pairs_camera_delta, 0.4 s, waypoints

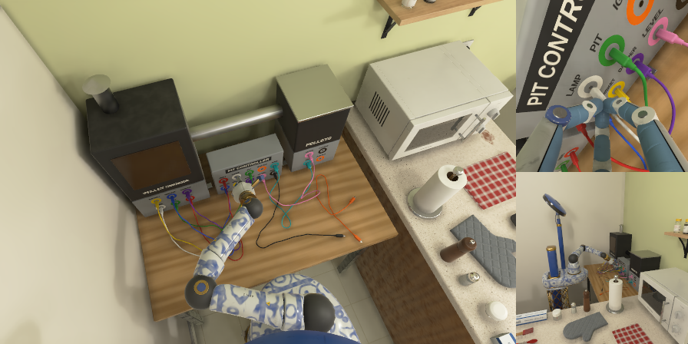R -80 51 1358, -25 -30 92, 23 91 35, 0, tips 0 -7 146, 6 5 148, -7 5 148. Base. Camera 1335, -1 -49 -87

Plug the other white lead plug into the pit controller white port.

position x=-4 y=-10 z=+3 rotation rx=+0.1 ry=-0.1 rz=+0.0 thumb thumb_x=+0 thumb_y=+3 thumb_z=-2 index index_x=-6 index_y=-5 index_z=-4 middle middle_x=+7 middle_y=-4 middle_z=-4 | base forward=+0 left=+0 turn_left=+0.0
